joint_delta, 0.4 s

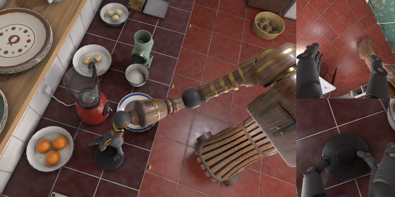R joints 49 12 50 -151 72 -129, 805 -293 51, 48 28 -83, 50 -87 0, 60, tips 0 -40 145, 23 100 131, 0 38 146, -23 99 132. L joints -2 133 71 -48 101 -104, 425 602 530, 0 0 -100, 0 -100 0, 126, tips 0 76 145, 23 -74 147, 0 -74 147, -23 -74 147. Torso joints 800. Camera 793 -51 1195, -24 -33 -91, -88 47 6

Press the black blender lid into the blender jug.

R499499488501488494502t500499500i500502498m500501500r500502498
